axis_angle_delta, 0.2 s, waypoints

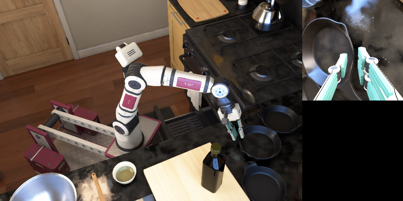R 946 43 847, 44 -14 -89, -90 -12 -43, 21. Camera 1040 -774 1921, -37 58 -73, 89 45 -9

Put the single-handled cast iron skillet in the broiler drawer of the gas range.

position: 0.8 0.2 -1.6; rotation: -0.22 0.16 0.96 0.6; gripper: 1.8
